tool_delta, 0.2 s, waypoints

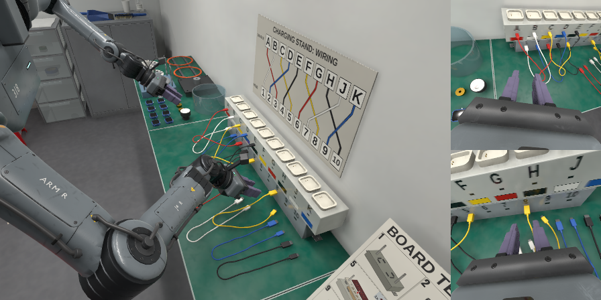R 89 630 611, 70 64 31, 40 0 -92, 30. L -190 527 1011, 77 64 1, 1 0 -100, 30. Base. Camera 713, 0 61 79, 100 -1 0

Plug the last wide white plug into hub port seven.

R467492467507500494500 L500500500500500500500 B500500500
